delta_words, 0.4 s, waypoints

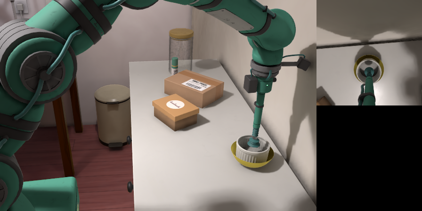R 254 530 760, 0 100 0, 17 0 -99, 40. Camera 585, 0 48 88, 100 0 0

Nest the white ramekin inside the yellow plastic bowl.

R left 19 up 81 near 1 tipaway 0
